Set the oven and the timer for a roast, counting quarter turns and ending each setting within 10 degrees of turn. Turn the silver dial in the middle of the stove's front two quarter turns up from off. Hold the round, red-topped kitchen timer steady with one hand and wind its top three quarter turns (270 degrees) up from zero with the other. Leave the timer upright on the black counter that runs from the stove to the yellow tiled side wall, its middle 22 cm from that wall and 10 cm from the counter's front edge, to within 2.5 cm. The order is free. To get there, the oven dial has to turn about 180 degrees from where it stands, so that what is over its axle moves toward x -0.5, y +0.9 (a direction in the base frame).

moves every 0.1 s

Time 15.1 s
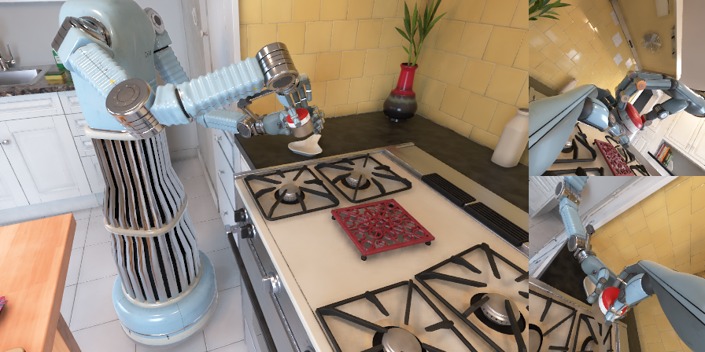C532 R524579454538592505505492600060t516549628i525625627m507626628r489622623l472624606e439558406 L528588456503502400408538498059t517449629i525373628m506372628r489379622l472376606e434607546

Rt500523499i499485499m500491499
R500500500500501500500t501522499i499485499
R500500500504510501500t501523499i499482499m500489499r500497500l500497500
R500500500509523502500
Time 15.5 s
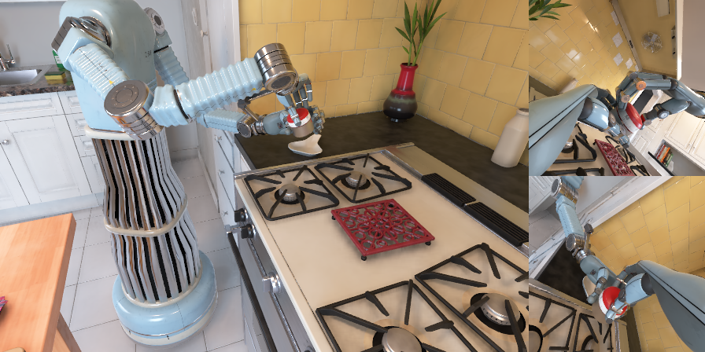C532 R524579454538592505511490599055t515553628i525624627m507626627r489620623l472623606e437559405 L528588456504502400407538498059t517448629i525373628m506372628r489379622l472376606e434607546

R499500500513534502500
R499500499516539502500
R500500500516539501500
R500500501515535501500e472517494
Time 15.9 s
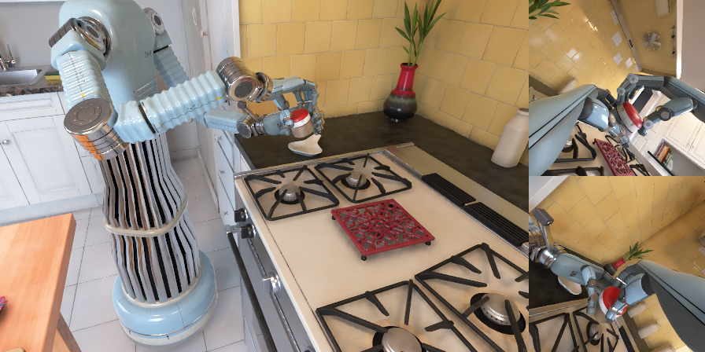C532 R524580453537593504561473574055t515553628i526624627m507626627r489618623l472621606e419565396 L528589455503503400407538498059t517448629i525373628m506372628r489379622l472376606e435607546

R499500502514532501500e482532508
R500501502514534501500
R500500501515537502500
R501500499516540502500t504521498 Lt500483499i499520499
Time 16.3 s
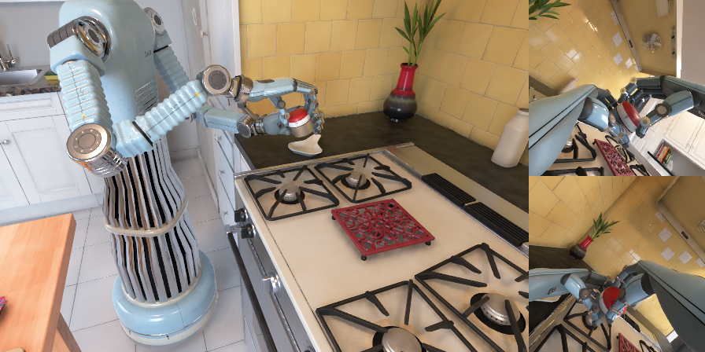C532 R524579454538592506588462527055t514554628i526624627m507626627r489618623l472621606e415582405 L528588456503502400408538498059t517448629i525373628m506372628r489379622l472376606e434607547

R501500498517544503500
R501500499518547503500
R500500500517544503500
R500500500515539503500
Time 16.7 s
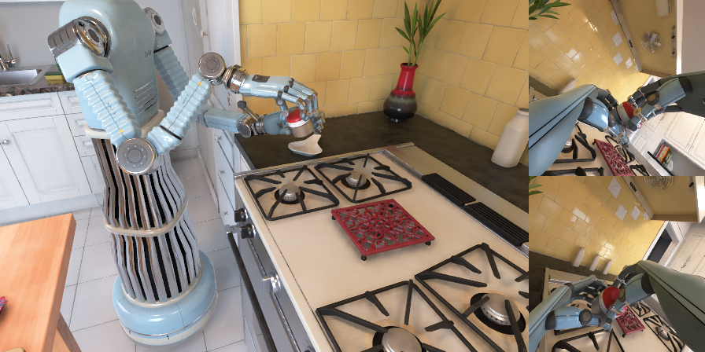C532 R524579454539592507585467458055t516553628i526624627m507626628r489618623l472621606e426598432 L528588456503502400407538498059t516448629i525373628m506372628r489379622l472376606e434607546

R500500500512533503500
R499500500509526503500e526491530
R499501501504515502500
hold
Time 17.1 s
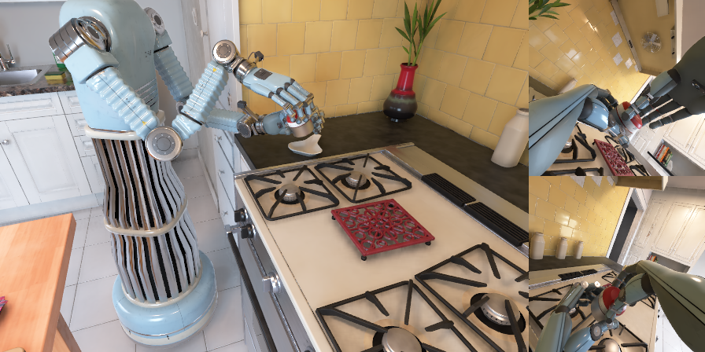C532 R524579454539592506563478426055t516553628i526624627m507626628r489618623l472621606e436596446 L528588456503502400408538498059t516448629i525373628m506372628r489379622l472376606e434607546

hold
hold
R500500500 L500499502t501489499i499514499m500509499
Lt500497500i500504500m500503500
L500499502t500501500i500499500m500499500r500499500l500499500
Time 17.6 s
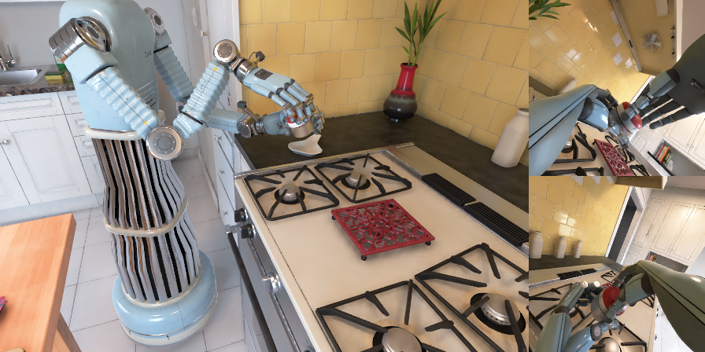C532 R524579454538592505563478426055t516553628i526624627m507625628r489618623l472621606e436596447 L528588456503502400408538498061t516449629i525373628m506371628r489379622l472376606e434607546

R499499497 L500499504500499500500t500502500i500497500m500497500r500496500l500496500
R498498487498498502500 L499497513500498501500t500504500i500494500m500494499r500493500l500493500
R495497478497494503500 L497493522501497501500t501512499i500488499m500489499r500482500l501484501
R492497480496491504500 L494484526501494503500t501510498m500492499r500485500l501487501
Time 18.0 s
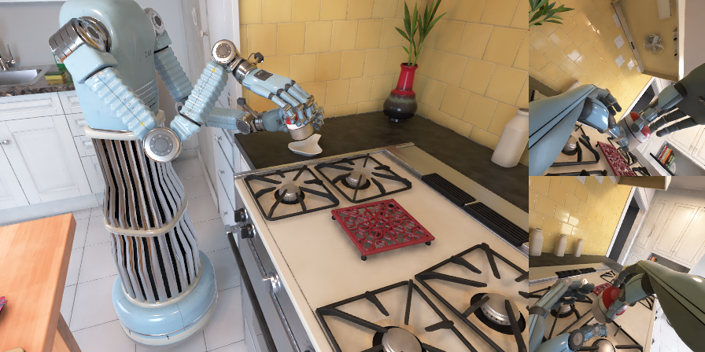C532 R523579449536593505567478429055t517553628i525624627m507625628r489618623l472621606e435596442 L528587461506503400407537496074t516455629i525365628m506364628r489369623l472366607e432608550

R490500487495490505500 L492473528501492505500i500495499r500490500
R489503496495489505500e490500481 L490463529502490505500t500502499l500496499
R490506504495489505500e490501485 L489457528502490505500
R490507510496489505500e491502491 L489454525501490505500
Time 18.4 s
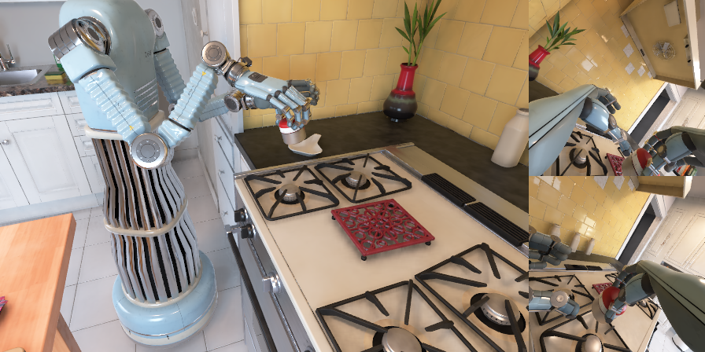C532 R518581446527596503579479442055t517553628i525624627m507625628r489618623l472621606e430596435 L524572474519507402406530484084t516461627i525360627m506360627r489359623l473357606e425611552

R490507516496488505500e493502494 L489453523501491505500t500501500
R490509523497487505500 L489452522501492504500e514495499
R491510529497487505500 L489451520501493503500e530490511
R493512535497485506500 L490455518501494503500e537486515
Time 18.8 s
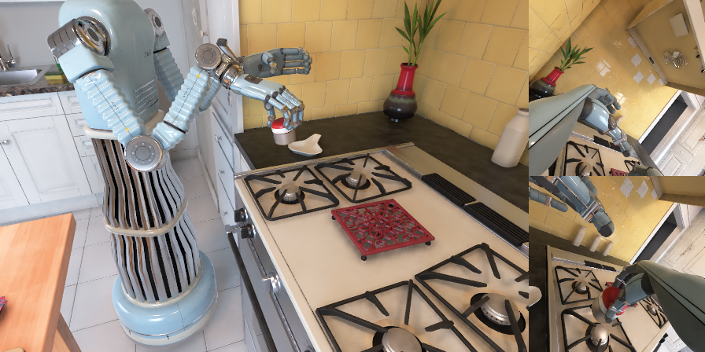C532 R514585456520598502590483460055t517553628i525624627m507625628r489618623l472621606e428597433 L520551484531510406407523472085t516462627i525360627m506360627r489359623l473356606e430609552

R494513539497484506500 L492462515501496502500e537484515
R495515542497483506500 L495475509500497501500e527487513
R496517545497482506500 L498487504e515491509
R498519546498483506500 L499495501
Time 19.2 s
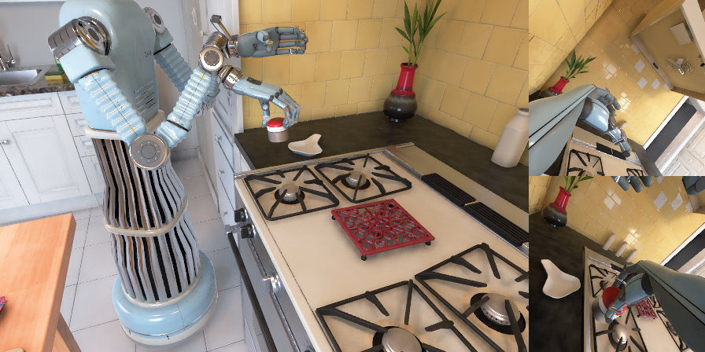C532 R512591471511599501598489482055t517553628i525624627m507625628r489618623l472621606e429598437 L518541488536512407408521467085t516462627i525360627m506360627r489359623l473356606e441604557

R499521545499484505500
R500523541499486505500t503522499
R501524536499488504500
R501525528500490503500 L500499500
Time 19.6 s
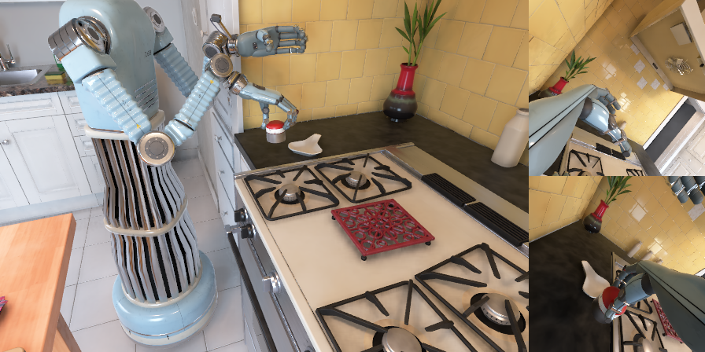C532 R512602492502600499600498507055t518553629i525625627m507626628r489618623l472621606e430599442 L518540489535512407408521467085t516462627i525360627m506360627r489359623l473356606e442604557

R501526521501493502500
R501524513
R500522508
R500517504500500500500
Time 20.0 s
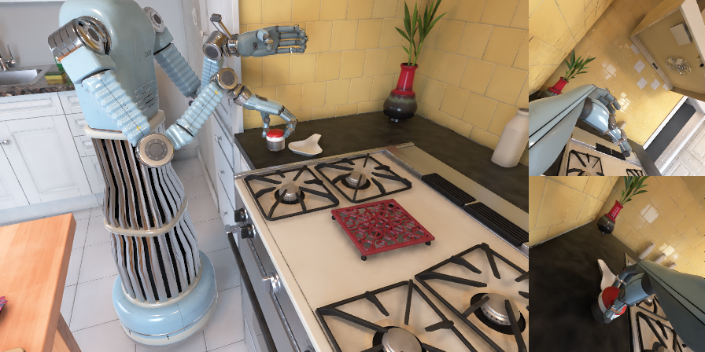C532 R512613499500600500599500513055t518553629i525625627m507626628r489618623l472621606e427601445 L518540489535512407408521468085t516462627i525360627m506360627r489359623l473356606e442604557

R499513502
R500507500
hold
hold
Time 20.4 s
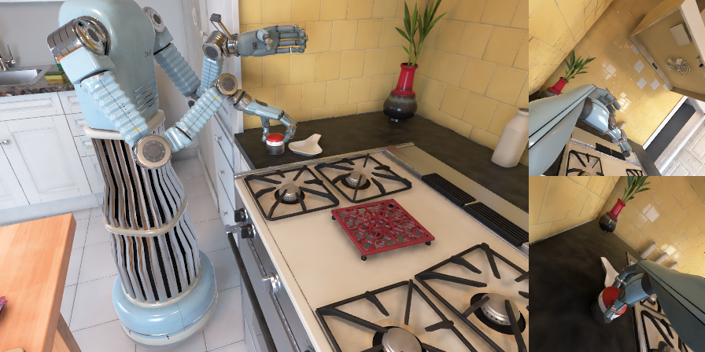C532 R512616499500600500599500513055t518553629i525625627m507626628r489618623l472621606e426602445 L518540489535512407408521468085t516462627i525360627m506360627r489359623l473356606e442604557

hold
R499501500t501511499i499490499m500494499
R500500500t500501500i500500501m500499500
Rt500498500i500502500m500502500r500502500l500502500
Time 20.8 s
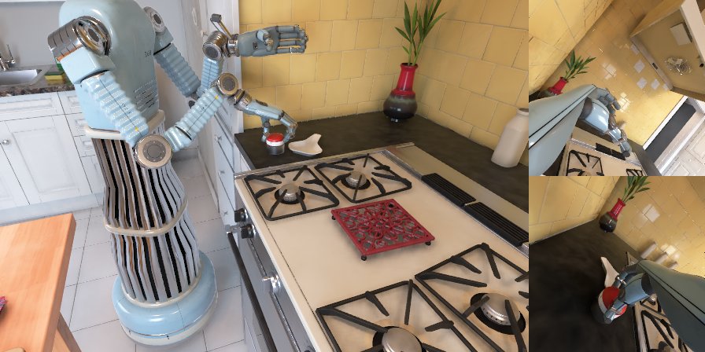C532 R512616499500600500599500513058t518552628i525626628m507627628r489618623l472621606e426602445 L518540489535512407408521468085t516462627i525360627m506360627r489359623l473356606e442604557

Rt500496500i500504500m500504500r500505500l500505500
R499500500t500491500i500510500m500509500r500515500l501510500
Rt499490499i500510499m500509499r500516500l501513500
Rt499495499i499505499m500505499
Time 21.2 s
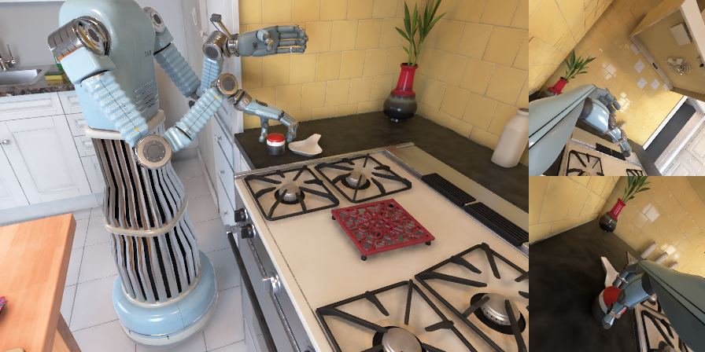C532 R512617499500600500599500513075t517544628i526635628m507635628r489632623l473632606e426602445 L518540489535512407408521468085t516462627i525360627m506360627r489359623l473356606e442604557

Rm500501500l500505500
Ri500499500m500499500l499504500
R500499500
R498493498
R496483495
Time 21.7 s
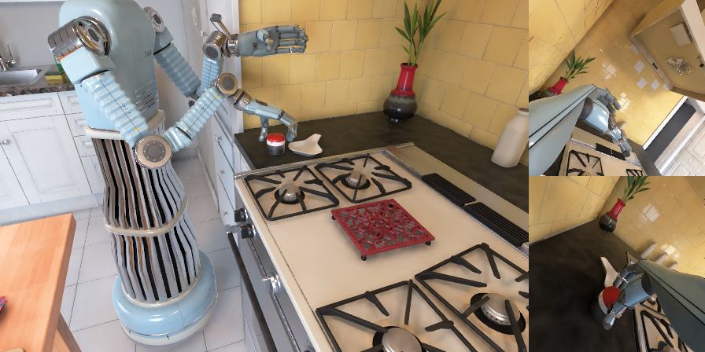C532 R512615499500600500599500513076t517543628i525636627m507636627r489636623l472639606e426602445 L518540489535512407408521468085t516462627i525360627m506360627r489359623l473356606e442604557

R494480490503503501500
R492483486507508502500
R490489483509512503500
R489492480511513503500e490506498
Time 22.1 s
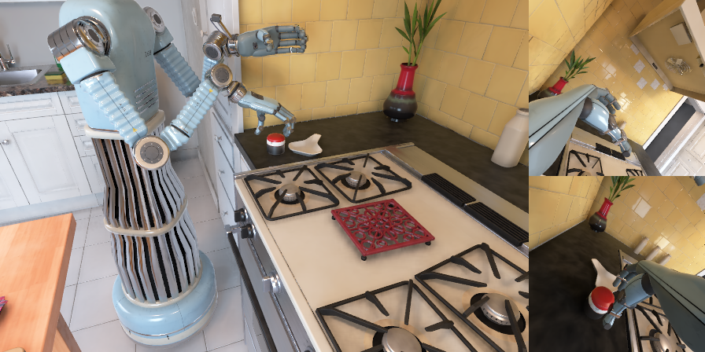C532 R508608494498600509600502503076t517543628i525636627m507636627r489636623l472639606e425603444 L518540489535512407408521468085t516462627i525360627m506360627r489359623l473356606e442604557

R488494478512514504500
R487496476512514504500
R487498475512514504500
R487500473511514504500
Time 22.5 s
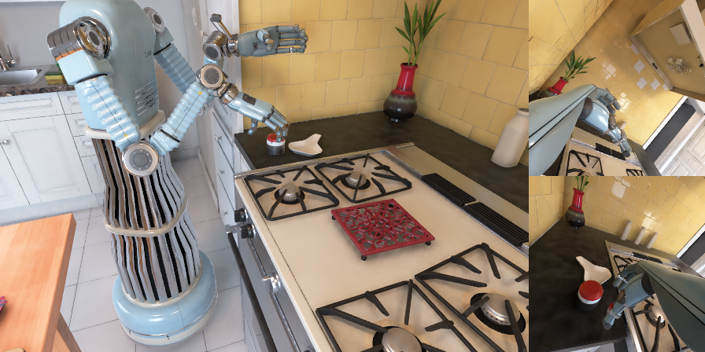C532 R503606484497596528598508482076t517543628i525636627m507636627r489636623l472639606e418606443 L518540489535512407408521468085t516462627i525360627m506360627r489359623l473356606e442604557

R487502472511514504500
R487503472512514504500
R487503472512514504500
R488503471511514504500
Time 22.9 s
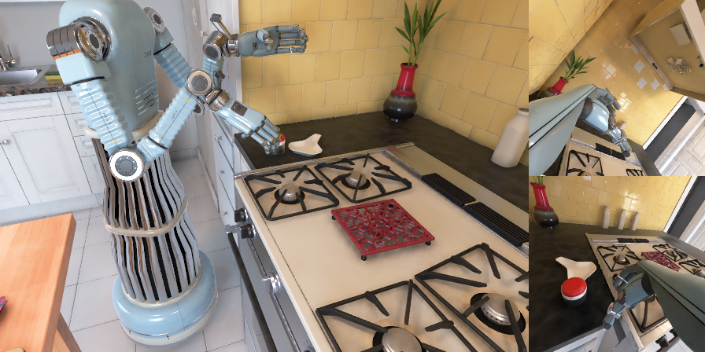C532 R497607473500589546592519465076t517543628i525636627m507636627r489636623l472639606e409610444 L518540489535512407408521468085t516462627i525360627m506360627r489359623l473356606e442604557

R488504471511514504500
R488505470511514504500
R488505470511514504500e484502494
R489506470512515503500e484499485
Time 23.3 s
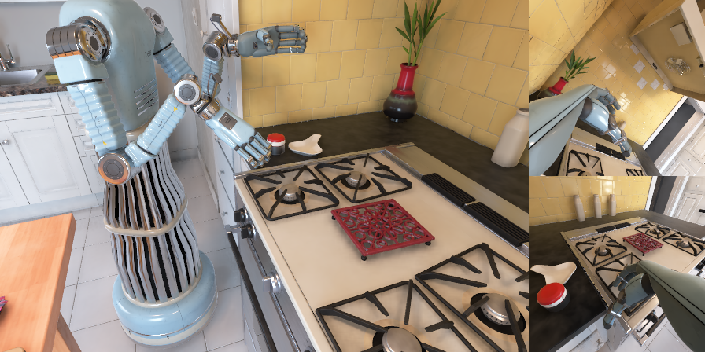C532 R492608460506579561581531450076t517543628i525636627m507636627r489636623l472639606e402612444 L518540489535512407408521468085t516462627i525360627m506360627r489359623l473356606e442604557

R490506469512515503500e485500489
R490506469511514504500
R490507469511514504500
R491507469512514504500
